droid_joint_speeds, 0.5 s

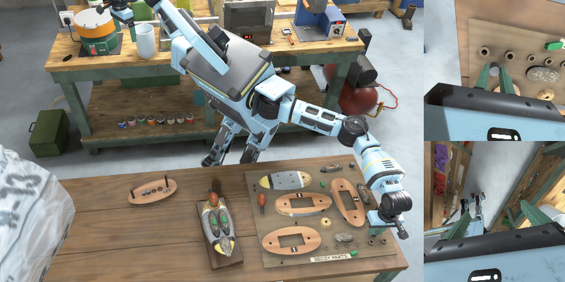R joints 36 130 29 98 -40 114 -153, 308 -392 444, 0 0 -100, 0 -100 0, 110. L joints 119 114 -98 61 92 -84 -6, 111 832 35, 0 0 -100, 75 -66 0, 22. Torso joints 399. Base. Camera 965 854 1221, -46 -49 -74, -72 69 -1

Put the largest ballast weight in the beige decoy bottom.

[0.00, 0.00, 0.00, 0.00, 0.00, 0.00, 0.00, 0.00, -0.12, 0.15, 0.30, 0.41, -0.05, -0.18, 0.15, 0.89, 0.000, 0.000, 0.000, 0.000]
